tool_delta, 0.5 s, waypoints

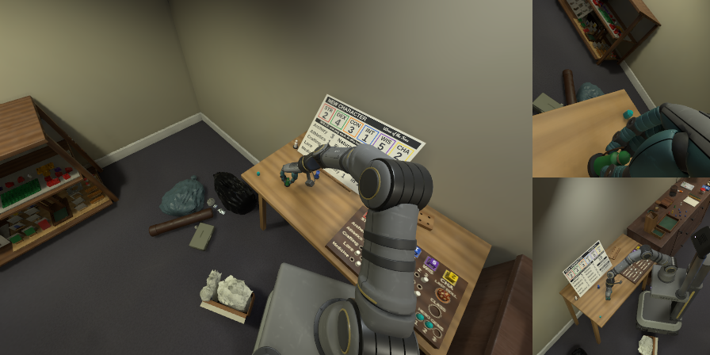R 91 660 486, 0 100 0, -87 0 49, 8, tips 13 30 105, 20 51 105, 6 50 105. Base. Camera 1483, 0 80 61, 100 0 0

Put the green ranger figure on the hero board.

R513344481500500540492t500505499i499498500m499496499 B500500500
